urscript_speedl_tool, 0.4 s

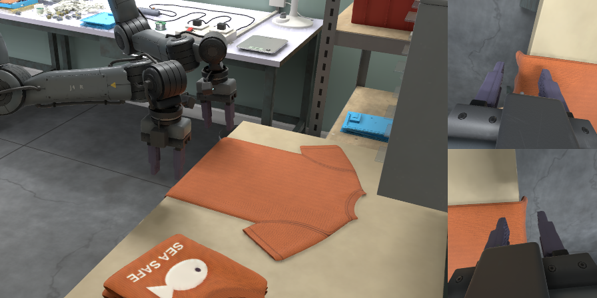R -103 556 930, 0 100 0, -95 0 30, 45. L 10 570 1205, 11 99 -3, 91 -11 -39, 54. Base. Camera 1366, 2 47 88, 100 -4 0

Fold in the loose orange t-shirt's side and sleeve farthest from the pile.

speedl(in_tool([-0.012, -0.019, -0.048, -0.01, 0.01, -0.57]), a=5) # right
rq_move(142) # right
speedl(in_tool([-0.003, -0.038, -0.007, -0.57, 0.04, -0.08]), a=5) # left
rq_move(109) # left
set_base([0.000, 0.000, 0.000])
